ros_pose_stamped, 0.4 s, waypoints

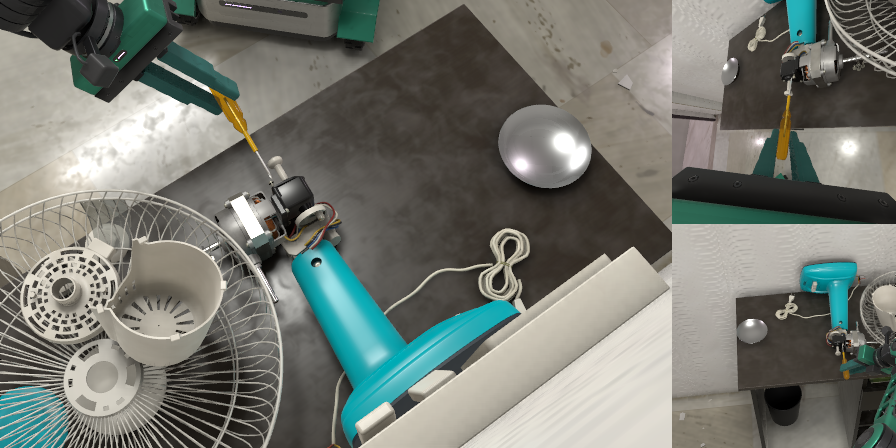R 969 147 90, -11 60 -79, 47 -67 -58, 20. Camera 1404 372 901, -34 -6 -94, -17 98 0
pose: {position: {x: 0.9689, y: 0.1472, z: 0.0902}, orientation: {x: -0.912, y: -0.250, z: -0.026, w: 0.323}}
gripper: {position: 0.0196}

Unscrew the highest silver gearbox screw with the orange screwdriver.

pose: {position: {x: 0.9703, y: 0.1442, z: 0.0845}, orientation: {x: -0.820, y: -0.143, z: 0.077, w: 0.549}}
gripper: {position: 0.0002}
